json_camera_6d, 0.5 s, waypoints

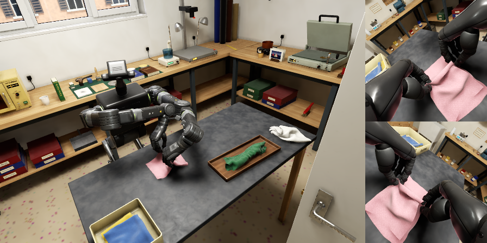R -111 155 1174, 18 90 39, -68 40 -62, 0, tips 17 39 123, 22 55 126, 5 54 125, -13 48 122, -27 50 110. L -60 198 1096, -2 72 70, 97 -15 18, 0, tips 15 -39 124, 21 -53 126, 4 -54 126, -12 -47 122, -28 -49 109. Base. Camera 823, -8 -84 -54
{"right": {"position": [-0.111, 0.155, 1.174], "rotation": [0.713, 0.154, -0.685, -0.679, 0.399, -0.617], "gripper": 0.000, "thumb": [0.017, 0.039, 0.123], "index": [0.022, 0.055, 0.126], "middle": [0.005, 0.054, 0.125], "ring": [-0.013, 0.048, 0.122], "little": [-0.027, 0.050, 0.110]}, "left": {"position": [-0.060, 0.198, 1.096], "rotation": [-0.236, -0.680, 0.695, 0.971, -0.150, 0.184], "gripper": 0.000, "thumb": [0.015, -0.039, 0.124], "index": [0.021, -0.053, 0.126], "middle": [0.004, -0.054, 0.126], "ring": [-0.012, -0.047, 0.122], "little": [-0.028, -0.049, 0.109]}, "base": [0.000, 0.000, 0.000]}

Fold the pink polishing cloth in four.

{"right": {"position": [-0.111, 0.153, 1.172], "rotation": [0.708, 0.147, -0.691, -0.682, 0.397, -0.614], "gripper": 0.000, "thumb": [0.019, 0.070, 0.107], "index": [0.019, 0.035, 0.117], "middle": [0.005, 0.044, 0.120], "ring": [-0.013, 0.048, 0.122], "little": [-0.027, 0.050, 0.110]}, "left": {"position": [-0.060, 0.195, 1.094], "rotation": [-0.224, -0.675, 0.703, 0.974, -0.143, 0.174], "gripper": 0.000, "thumb": [0.016, -0.056, 0.118], "index": [0.020, -0.042, 0.121], "middle": [0.004, -0.047, 0.123], "ring": [-0.012, -0.047, 0.122], "little": [-0.028, -0.049, 0.109]}, "base": [0.000, 0.000, 0.000]}
